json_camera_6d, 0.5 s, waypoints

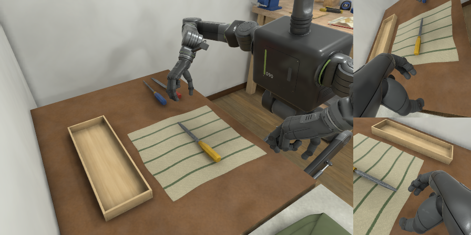R 26 -89 1006, 23 93 30, -84 34 -43, 56, tips 15 11 124, 24 82 125, 7 82 126, -10 40 66, -21 39 59. L 297 85 650, 2 79 61, 86 29 -41, 50, tips 15 -14 124, 24 -79 125, 6 -79 126, -10 -40 66, -21 -39 60. Base. Camera 619, -3 -80 -60
{"right": {"position": [0.026, -0.089, 1.006], "rotation": [0.498, 0.152, -0.854, -0.836, 0.344, -0.427], "gripper": 0.056, "thumb": [0.015, 0.011, 0.124], "index": [0.024, 0.082, 0.125], "middle": [0.007, 0.082, 0.126], "ring": [-0.010, 0.040, 0.066], "little": [-0.021, 0.039, 0.059]}, "left": {"position": [0.297, 0.085, 0.650], "rotation": [0.503, -0.534, 0.679, 0.864, 0.289, -0.413], "gripper": 0.050, "thumb": [0.015, -0.014, 0.124], "index": [0.024, -0.079, 0.125], "middle": [0.006, -0.079, 0.126], "ring": [-0.010, -0.040, 0.066], "little": [-0.021, -0.039, 0.060]}, "base": [0.000, 0.000, 0.000]}

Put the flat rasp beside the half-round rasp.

{"right": {"position": [-0.014, -0.156, 1.115], "rotation": [0.518, 0.145, -0.843, -0.822, 0.357, -0.443], "gripper": 0.056, "thumb": [0.015, 0.011, 0.124], "index": [0.024, 0.082, 0.125], "middle": [0.007, 0.082, 0.125], "ring": [-0.010, 0.040, 0.066], "little": [-0.021, 0.039, 0.060]}, "left": {"position": [0.297, 0.085, 0.651], "rotation": [0.503, -0.534, 0.680, 0.864, 0.288, -0.414], "gripper": 0.050, "thumb": [0.015, -0.014, 0.124], "index": [0.024, -0.080, 0.125], "middle": [0.006, -0.079, 0.126], "ring": [-0.010, -0.040, 0.066], "little": [-0.021, -0.039, 0.060]}, "base": [0.000, 0.000, 0.000]}
